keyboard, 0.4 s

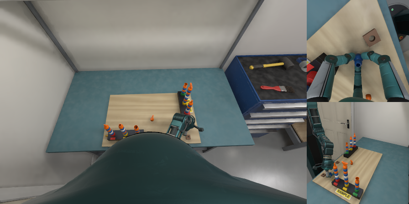R 198 842 294, 0 100 0, -88 0 -48, 18, tips 0 -16 151, 16 9 151, -15 9 151. Base. Camera 867, 0 86 51, 100 0 0

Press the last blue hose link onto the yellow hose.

> a10 r27 s2 q1
